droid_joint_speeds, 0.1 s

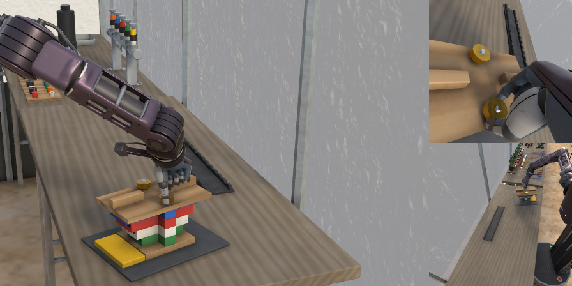R joints 45 106 -83 85 -27 53 80, 275 -510 123, 0 0 -100, 69 73 1, 11, tips 11 23 104, 14 57 105, 5 36 57, -8 34 51, -18 33 46. Torso joints 709. Base. Camera -356 -1494 676, 57 75 -35, 80 -60 2

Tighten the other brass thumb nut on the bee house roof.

[-0.04, 0.17, -0.10, 0.30, 0.19, -0.55, 0.32, 1.00, 0.000, 0.000, 0.000, 0.000, 0.000, 0.000, 0.000, 0.000, -0.016, 0.001, 0.000, -0.013, -0.001, 0.006, -0.014, 0.000, 0.000, 0.000, 0.00]
